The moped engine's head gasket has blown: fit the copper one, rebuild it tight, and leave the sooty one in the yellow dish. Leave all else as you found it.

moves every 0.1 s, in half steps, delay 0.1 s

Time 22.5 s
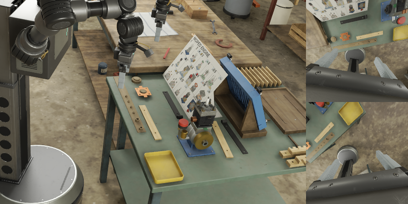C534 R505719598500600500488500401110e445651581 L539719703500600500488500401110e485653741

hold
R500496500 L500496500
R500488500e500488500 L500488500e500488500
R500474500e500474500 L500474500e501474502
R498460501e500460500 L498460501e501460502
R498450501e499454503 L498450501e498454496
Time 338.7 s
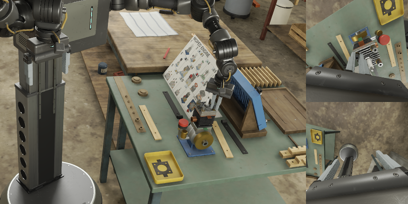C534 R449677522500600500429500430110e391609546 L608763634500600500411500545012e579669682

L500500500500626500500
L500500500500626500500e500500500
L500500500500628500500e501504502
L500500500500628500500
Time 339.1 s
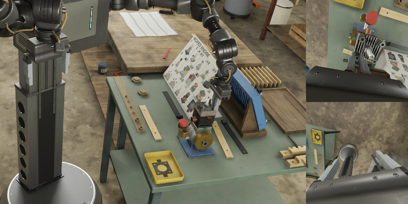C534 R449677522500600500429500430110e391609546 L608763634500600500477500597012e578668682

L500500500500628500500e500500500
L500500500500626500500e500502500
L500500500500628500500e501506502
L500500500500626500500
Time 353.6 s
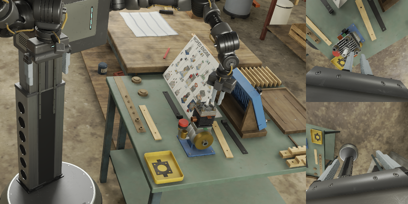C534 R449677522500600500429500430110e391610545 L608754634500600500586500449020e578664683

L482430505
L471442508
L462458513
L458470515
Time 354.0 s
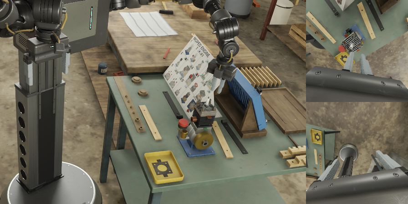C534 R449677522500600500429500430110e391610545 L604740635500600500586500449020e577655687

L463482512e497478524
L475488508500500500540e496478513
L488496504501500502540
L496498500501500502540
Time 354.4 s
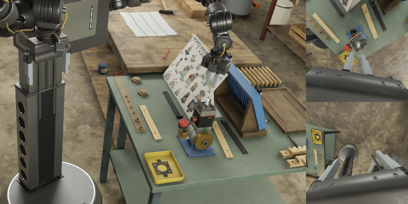C534 R449677522500600500429500430110e391610545 L597737638501600500586499449020e576651692

L500500500500500500540
L500500500500500500540
L500500500500500500528
hold
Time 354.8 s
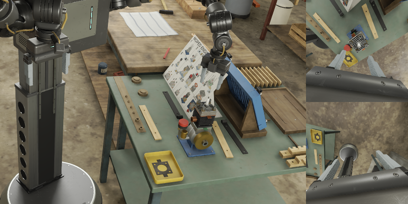C534 R449677522500600500429500430110e391610545 L597737637500600500586500449073e576650693

hold
hold
hold
hold
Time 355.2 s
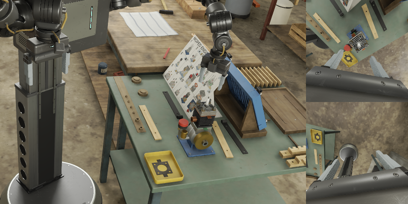C534 R449677522500600500429500430110e391610545 L597737637500600500586500449080e576650692

hold
hold
hold
hold
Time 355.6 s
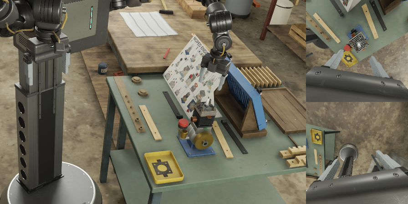C534 R449677522500600500429500430110e391610545 L597737637500600500586500449080e576650692

done
